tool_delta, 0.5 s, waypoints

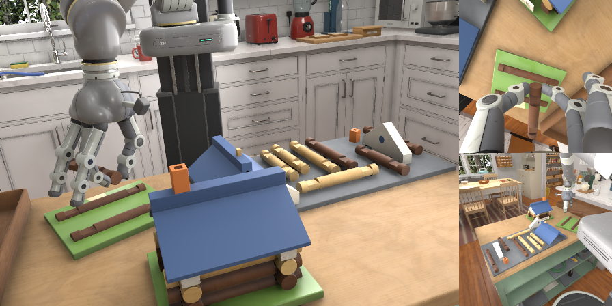R -239 283 666, -6 100 -2, -58 -5 -81, 18, tips 0 -22 175, 30 98 175, 0 20 177, -30 99 175. Base. Camera 410, -3 36 93, 100 7 0

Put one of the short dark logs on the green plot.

R487560561500498531485t500525488i500500500m500461480r500500500 B500500500
